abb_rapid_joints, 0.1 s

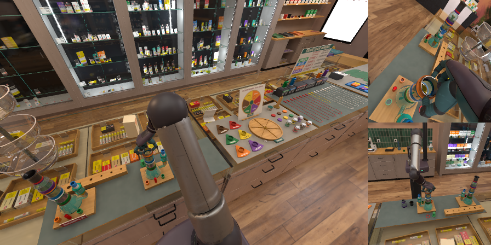R joints -9 42 -15 87 -131 -69 64, 535 103 227, -9 -3 -100, 0 100 -3, 32, tips 15 14 110, 16 78 110, 6 45 63, -10 43 56, -22 42 51. Torso joints 932. Base. Camera 20 120 866, 68 -31 -66, -41 -91 0
MoveAbsJ [-9.5,42.1,-14.9,86.8,-130.5,-68.8,64.1], vmax, fine, tool0;
g_MoveTo 32.2;
Set_thumb [15.5,14.3,110.4];
Set_index [15.6,78.2,109.6];
Set_middle [6.2,44.8,62.9];
Set_ring [-10.1,42.8,56.2];
Set_little [-22.0,42.1,50.9];
Set_torso [932.5];
Set_base [0.0,0.0,0.0];

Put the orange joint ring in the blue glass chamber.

MoveAbsJ [-9.5,42.3,-14.8,86.7,-130.5,-68.7,64.0], vmax, fine, tool0;
g_MoveTo 17.2;
Set_thumb [15.4,18.9,109.6];
Set_index [16.4,73.7,108.4];
Set_middle [6.2,44.9,62.8];
Set_ring [-10.3,42.5,56.5];
Set_little [-21.6,42.1,50.8];
Set_base [0.0,0.2,0.0];
